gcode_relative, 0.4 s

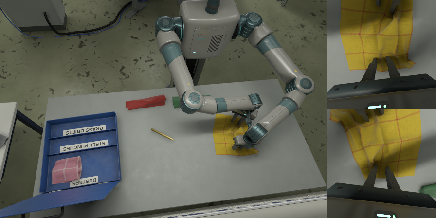R 494 180 893, 0 0 -100, -49 -87 0, 31. L 662 142 893, 0 0 -100, 0 100 0, 35. Base. Camera 939 -376 2045, -45 8 -89, 12 99 4

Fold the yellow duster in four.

T1 G91 G1 X-0.3 Y0.9 Z0.0 A-0.1 B0.1 C0.0 S25.9
T2 G91 G1 X0.0 Y0.0 Z0.1 A0.0 B0.0 C0.0 S27.8
